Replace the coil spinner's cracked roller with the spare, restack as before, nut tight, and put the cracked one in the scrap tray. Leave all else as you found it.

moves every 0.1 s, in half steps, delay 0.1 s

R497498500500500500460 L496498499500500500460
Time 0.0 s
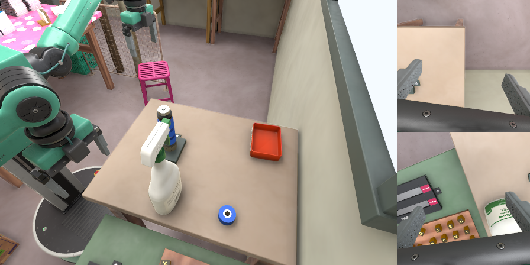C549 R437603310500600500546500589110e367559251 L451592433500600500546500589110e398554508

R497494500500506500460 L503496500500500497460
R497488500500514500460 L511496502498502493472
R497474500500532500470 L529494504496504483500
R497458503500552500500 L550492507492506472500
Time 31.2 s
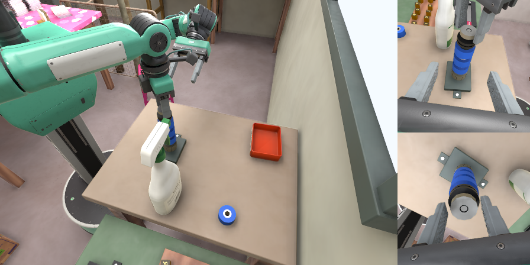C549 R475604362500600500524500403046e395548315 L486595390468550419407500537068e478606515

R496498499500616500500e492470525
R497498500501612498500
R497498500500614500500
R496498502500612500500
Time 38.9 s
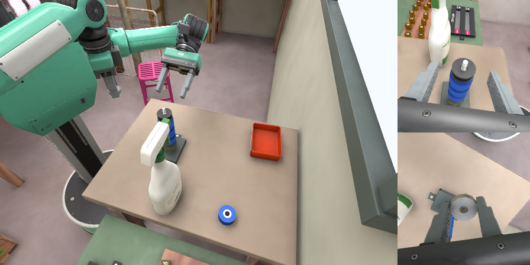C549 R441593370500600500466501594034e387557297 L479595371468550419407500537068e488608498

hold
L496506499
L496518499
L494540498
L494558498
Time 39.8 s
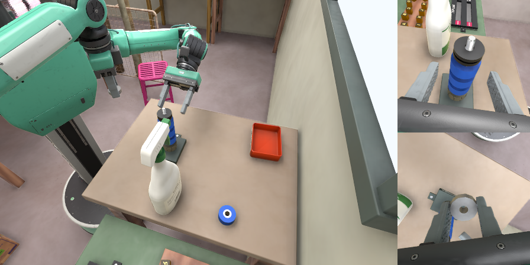C549 R441593370500600500466501594034e388557297 L478615370468550419407500537068e485615503

L489580488501500498500
L487562481
L484542470
L481530464
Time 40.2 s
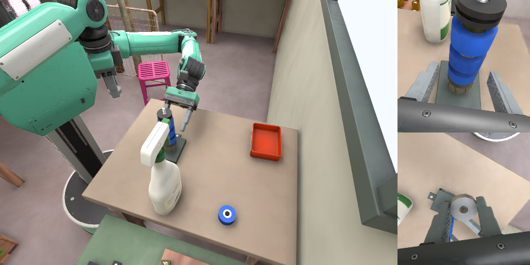C549 R441593370500600499466501594034e387557297 L477629368468550420407500537068e485619502

L484516467
L487510478e508506478
L494502489e505500488
Le502498494
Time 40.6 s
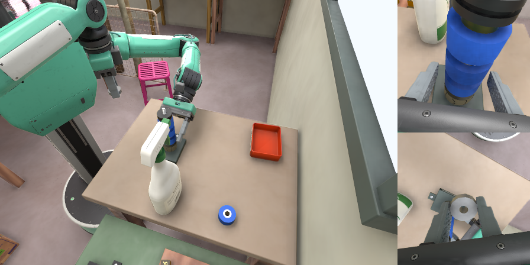C549 R441593370500600500466501594034e388557297 L474634361468550420407500537068e487622497

hold
hold
L497498500500500500460
L497498500500500500460
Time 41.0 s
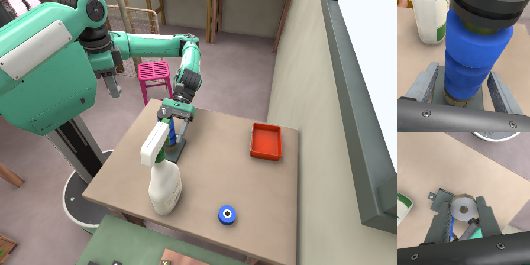C549 R441593370500600499466501594034e388557297 L474634361468550420407500537068e487622497

L496498499500500500460
L496498499500500500490
L496496499500500500490
L497488500500500500490
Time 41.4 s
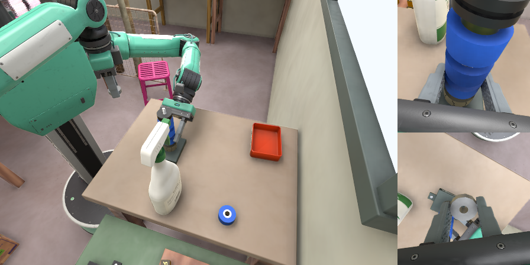C549 R441593370500600500466501594034e388557297 L474634361468550420407500537047e487622496

L497476500
L497456500
L496436499
L496424499
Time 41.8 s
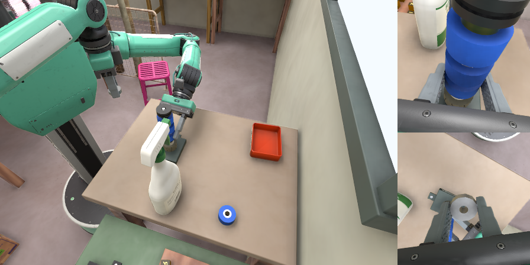C549 R441593370500600500466501594034e388557297 L474627361468550420407500537047e488619495

L497422500
L497422500
L497420500
L496420499
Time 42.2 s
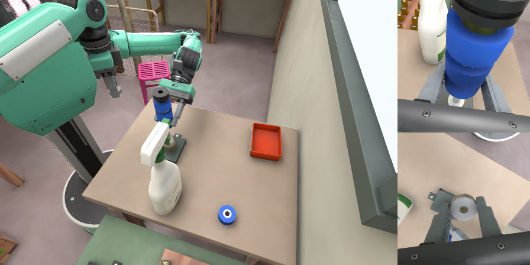C549 R441593370500600500466501594034e388557297 L474611361468550420407500537047e490614492

L496420499e511470478
L496422499e510468482
L497424500
L503438497500502500500
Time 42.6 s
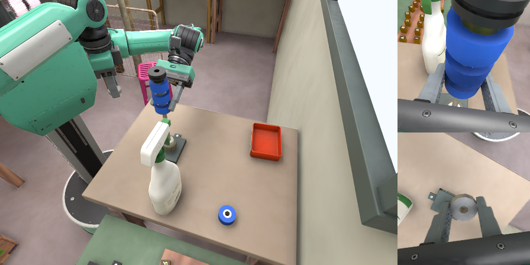C549 R441593370500600500466501594034e388556297 L474595361468550420407500537047e492608489

L514456493500504500500
L533482486498506499500
L550508480498508499500
L558534473500512500500
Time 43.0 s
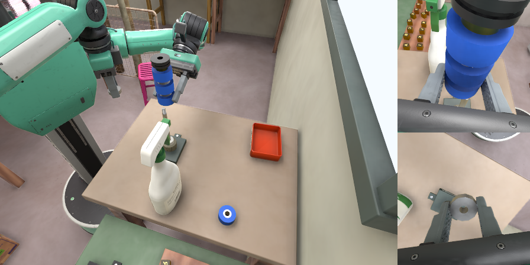C549 R441593370500600499466501594034e388557297 L481591359464550421409501541047e494607483

L556550472500512500500
L542566473500512500500
L528580474500514500500
L515588476500514500500
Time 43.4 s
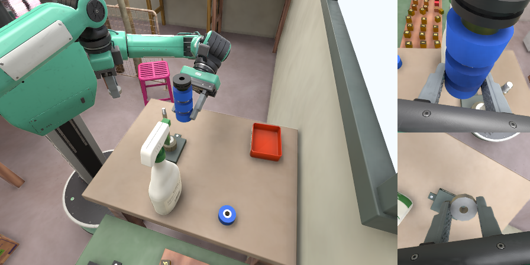C549 R441593370500600500466501594034e388556297 L491604353456550425414500550047e494615476

L511588478500512500500
L508586478501512498500
L508588478501512498500e498536469
L510588477498512499500e498532469
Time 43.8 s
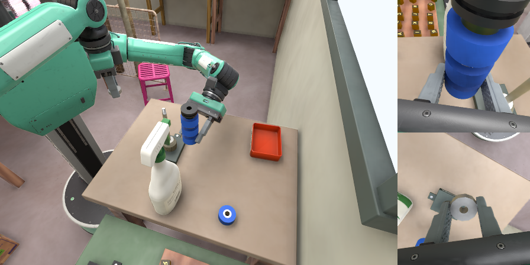C549 R441593370500600499466501594034e388557297 L494623348450550430419500558047e494623471

L508586478498512499500e496536465
L509576481500512500500
L506566484501510498500
L505548488501506498500
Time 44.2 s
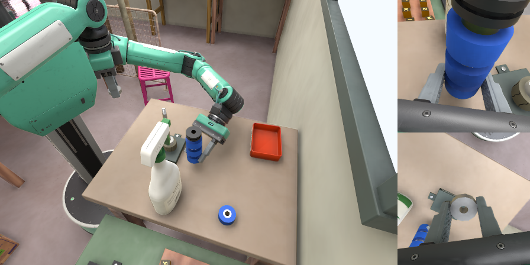C549 R441593370500600500466501594034e388557297 L496640344444550434424500565047e493630465

L501528493500504500500
L498510496
hold
L497496500
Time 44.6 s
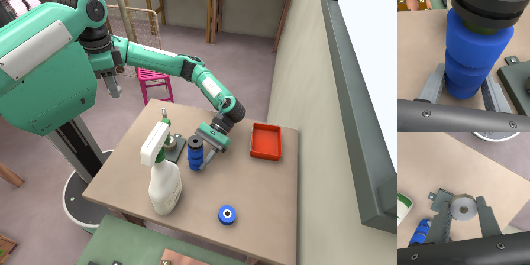C549 R441593370500600500466501594034e388557297 L497644343442550435425500566047e492632463

hold
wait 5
L497502500
L499510502
L497516500
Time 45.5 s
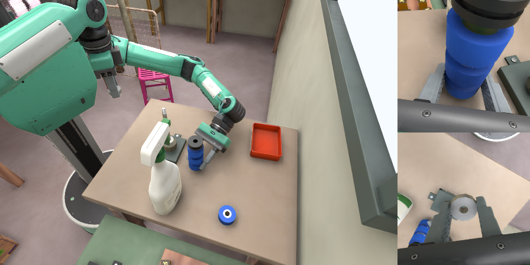C549 R441593370500600500466501594034e388557297 L497645343442550435425500566047e492632463

L497518500
L498518499
L498514499
L497506500501500498500
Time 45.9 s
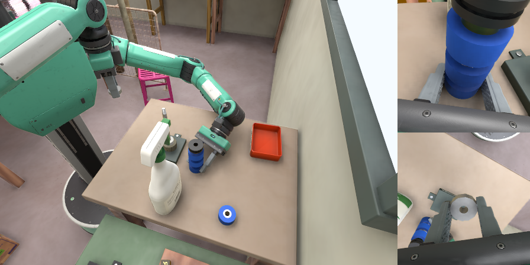C549 R441593370500600500466501594034e388557297 L497649343442549435425500566047e491634463

hold
L497504500
hold
L497504500501500498517
hold
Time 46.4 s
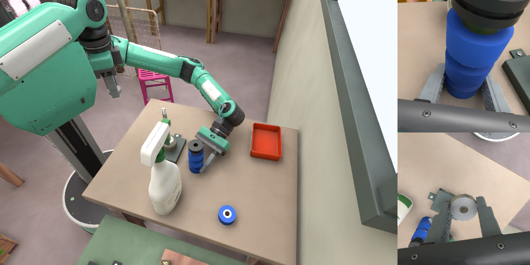C549 R441593370500600499466501594034e388557297 L497649343443550435425500566047e491634463

hold
hold
L496502502
L502498510
L511494518
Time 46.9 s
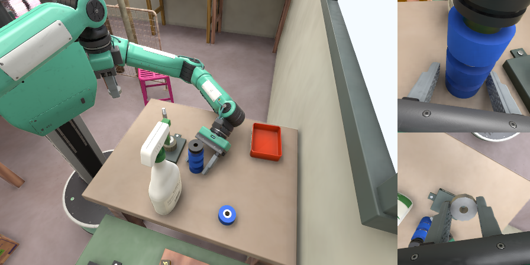C549 R441593370500600500466501594034e388557297 L497649344443550435425500566064e491634464

L526484534
L533474545
L521470555500496500500
L498470560500488500500
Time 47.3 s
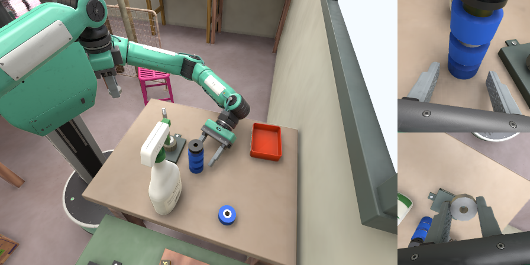C549 R441593370500600500466501594034e388557297 L503646352443550435424500565064e492632470

L470468564500482500500
L449464564500478500500
L433462564500474500500
L427464556500474500488e471462603
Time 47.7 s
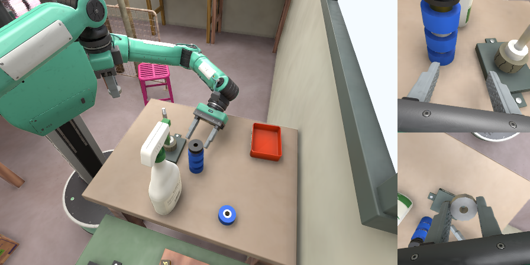C549 R441593370500600500466501594034e387557297 L494639366455551426415500552064e487628492

L423470539499478502500
L426474523499480502500
L442484508499486502500
L463488502500492500500
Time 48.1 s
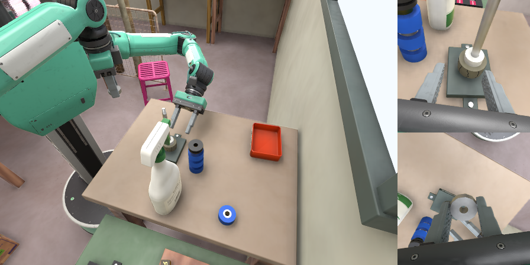C549 R441593370500600500466501594034e387557297 L481634372465550421408500540052e483622504

L482494500500496500500
hold
hold
hold
L496498499
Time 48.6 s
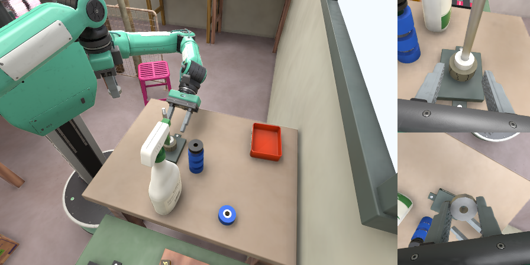C549 R441593370500600500466501594034e388557297 L478633372467550420407500538052e482620506

hold
L494500495
L492504485
L485508471
L480512459
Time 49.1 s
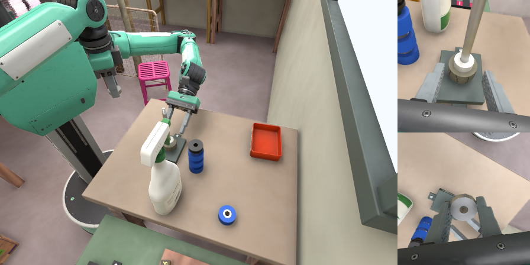C549 R441593370500600499466501594034e387557297 L477635369467550420407500538052e483622503

L479514457
L481510464
L487504478
L494500492
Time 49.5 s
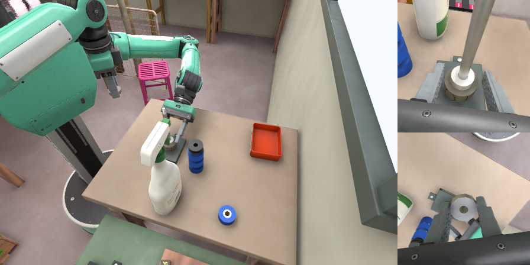C549 R441593370500600500466501594034e388557297 L474637361467550420407500538052e486625497

hold
L497498500
L497498500500500500460
L497498497500500500460
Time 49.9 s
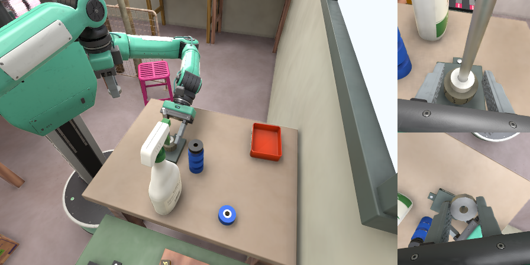C549 R441593370500600499466501594034e388557297 L474637361467550420407500538052e486625497

L498498499501500498460
L497498500501500498490
L496492499500500500490
L496482499500500500490
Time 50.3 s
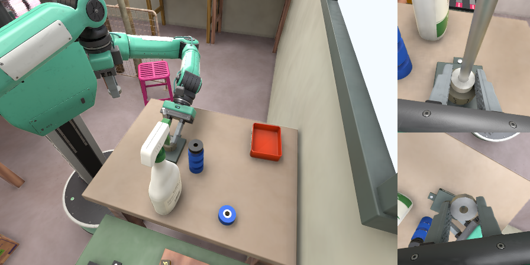C549 R441593370500600500466501594034e388557297 L474637361468550420407500538030e486624496

L497460500
L497436500
L497418500
L496410499
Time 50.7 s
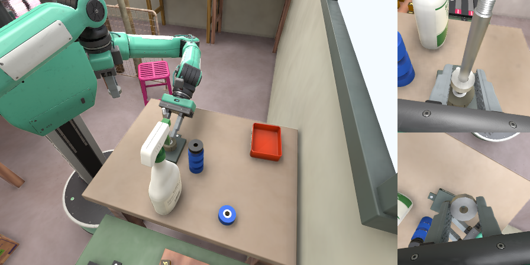C549 R441593370500600500466501594034e388557297 L474626361468551420407500538030e488621495

L496408499e514464481
L497406500
L497408500
L496408499
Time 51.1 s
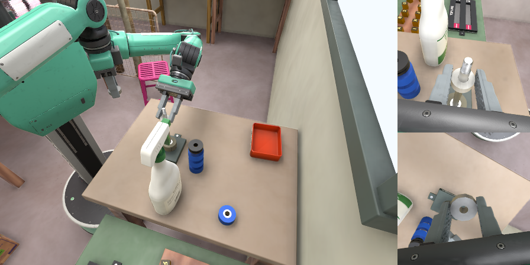C549 R441593370500600500466501594034e388557297 L474607361468551420407500538030e490613491

L497414497499500502500
L500420497
L506444490
L518476476
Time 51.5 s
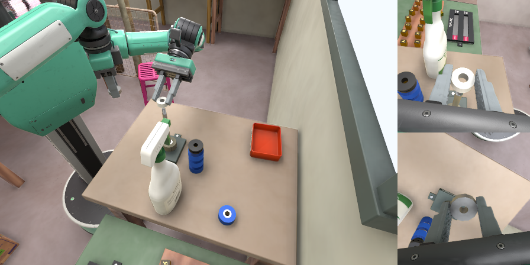C549 R441593370500600499466501594034e388557297 L475591361467550420407500538030e493608486

L534510461
L549534447
L557548438
L561554434
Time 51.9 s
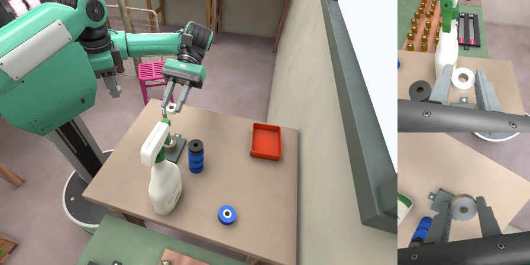C549 R441593370500600499466501594034e388557297 L485597351467550420408500538030e495611476

L561554434e506520444
L562554435500498497500
L562554435
L564554433
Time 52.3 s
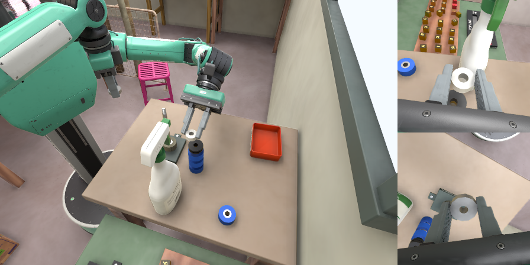C549 R441593370500600499466501594034e388557297 L498608337467550420407500538030e496616464

L562554435500498500500
L561556436
L557562438
L554566441
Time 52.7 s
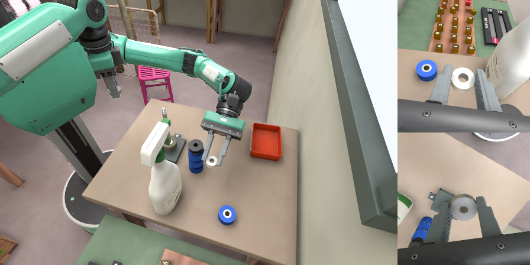C549 R441593370500600499466501594034e388557297 L512620324467550420407500538030e495620450

L549570447500496497500
L542566455
L532556467
L521538479
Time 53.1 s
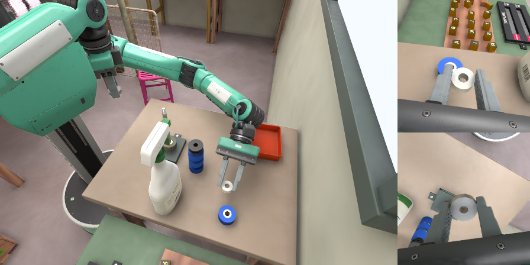C549 R441593370500600499466501594034e388557297 L521635314468550419407500537030e493624438

L511518488
hold
hold
hold
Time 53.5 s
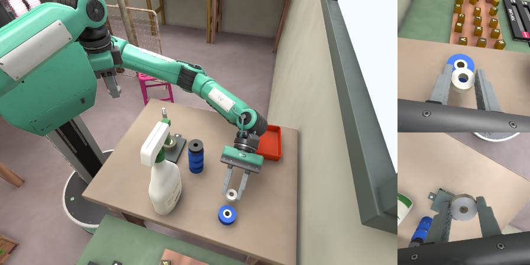C549 R441593370500600500466501594034e388557297 L523637312469550419407501536030e492625435

L494498492
L490502481
L486506464
L483508453
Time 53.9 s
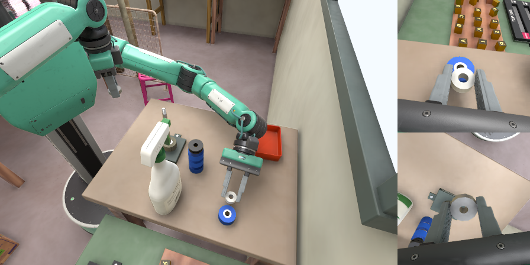C549 R441593370500600499466501594034e388557297 L522638309469550419407501536030e491625432

L483512459
L487516473
L492516488
L495514496
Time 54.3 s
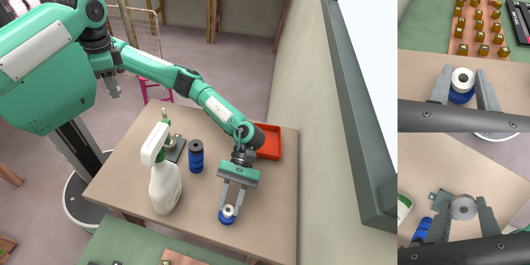C549 R441593370500600500466501594034e388557297 L520642302469550419407501536030e489625426

L497508500
hold
hold
hold
L497498500500500500517
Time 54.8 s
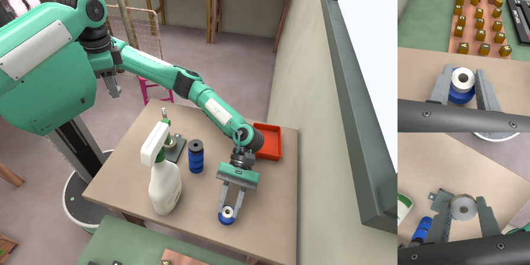C549 R441593370500600500466501594034e388557297 L520643302469550419407501536030e489626426

hold
L497498500
hold
L497496503
L501492511
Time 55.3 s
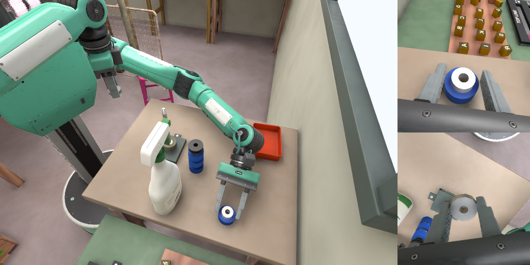C549 R441593370500600500466501594034e388557297 L520643302469550419407500536047e489626426

L506488524
L514480544
L520474562
L517478584504500498500
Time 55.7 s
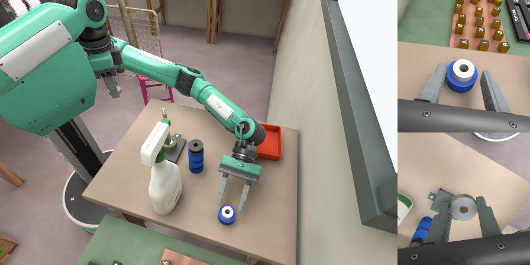C549 R441593370500600500466500594034e388557297 L523640310469550419407501536047e491626433

L509488596507500498500
L504496605507502498500
L503498609507502498500
L500498612508502497500
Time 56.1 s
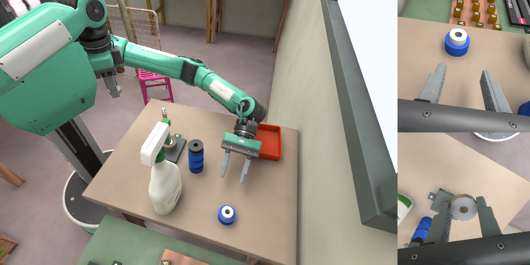C549 R441593370500600500466501594034e388557297 L525638331470554422407500536047e494626453

L493496611508502497500
L476494604507502498500
L458490596507502498500
L438486586510500498500
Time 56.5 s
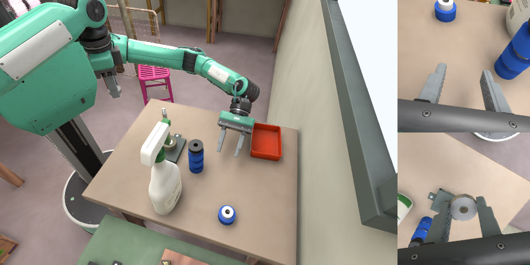C549 R441593370500600500466501594034e388557297 L521638353471559425407501537047e493625474

L422484578508500497500
L411484568508502497500e481478582
L408488560508502497521e481474574
L401496543508502497500
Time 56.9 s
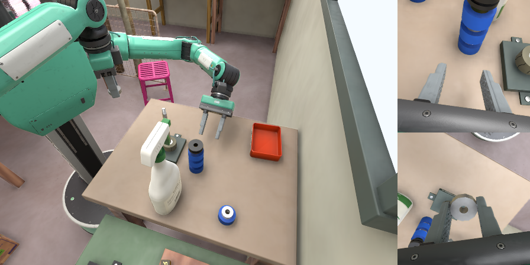C549 R441593370500600500466501594034e387557297 L504635368473564429407501537055e489620493

L395506525508502499500
L397512511508502499500
L408514505507502498500
L432512502
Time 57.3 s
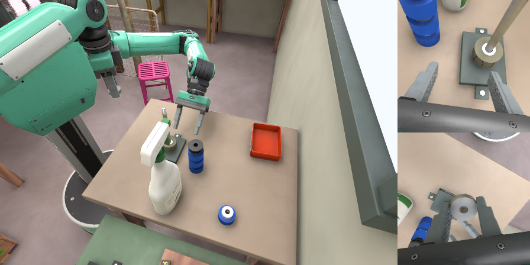C549 R441593370500600500466501594034e387557297 L484637372473569433407500537068e486618499

L456506499
L479500500
L492498501501500498500
hold
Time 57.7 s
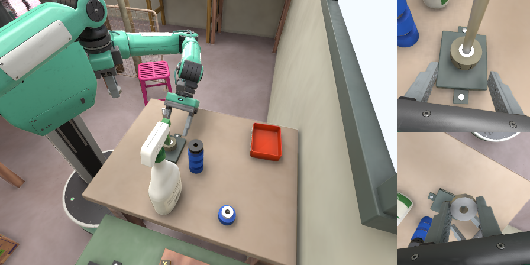C549 R441593370500600500466501594034e388557297 L478639372473569433407500538068e486619499

hold
L494500492
L492504485
L487508475
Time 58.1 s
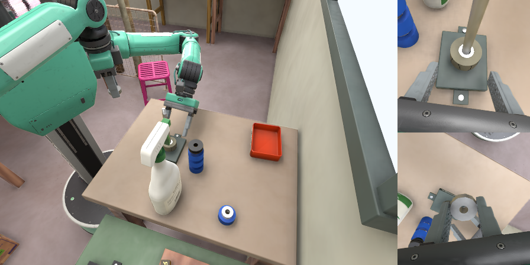C549 R441593370500600499466501594034e388557297 L478639371473570433407501538068e486618499

L485512468
L482514466
L481514464
L485510471
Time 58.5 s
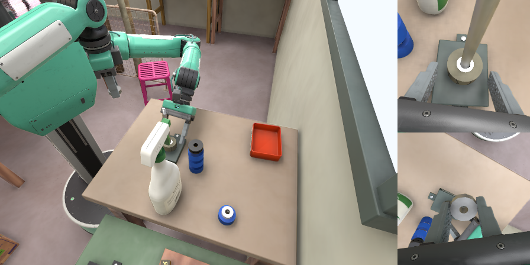C549 R441593370500600500466501594034e388557297 L475642365473570433407500538068e488621493

L490506481500500500500
hold
hold
hold
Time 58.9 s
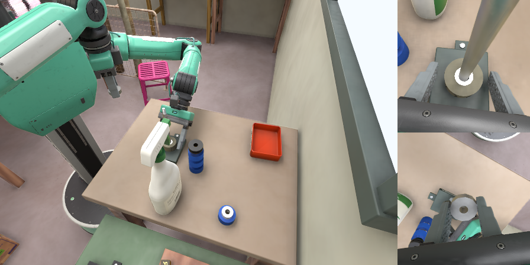C549 R441593370500600500466501594034e388557297 L474643362473570433407500538068e489623489

L497498500500500500460
L496498499500500500460
L496498499500500500460
L496498499500500500490
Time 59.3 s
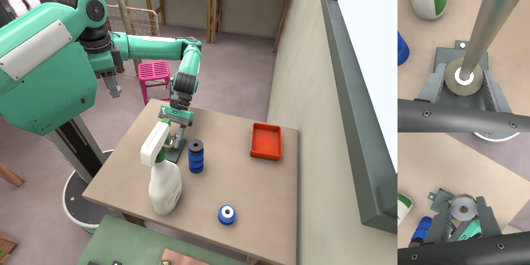C549 R441593370500600500466501594034e388557297 L474643362473570433407500538047e489623489

L496490499500500500490
L496478499500500500490
L497454500
L497430500
L497414500e512464484
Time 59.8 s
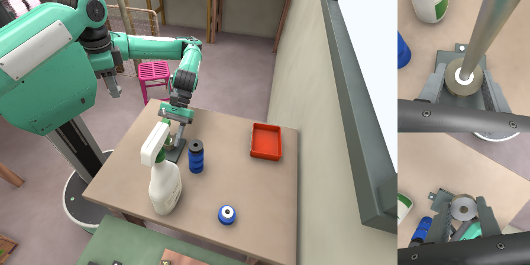C549 R441593370500600500466501594034e388557297 L474637362473570433407500538047e491620488

L496406499
L496402499
L496402499
L496402499
